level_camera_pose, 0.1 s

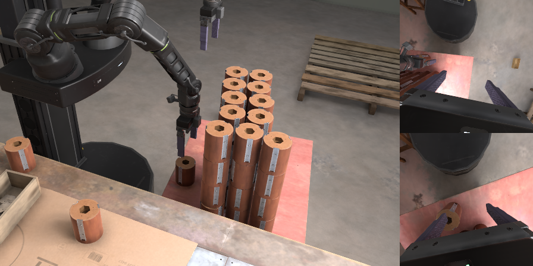R -6 979 1199, 0 100 0, 37 0 93, 110. L 65 678 1469, 0 100 0, 37 0 93, 110. Camera 1101, 3 61 79, 100 -4 0
R498745550500600500537500593110 L516670617500600500537500593110

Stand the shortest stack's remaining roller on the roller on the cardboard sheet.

R498745543500600500537500593110
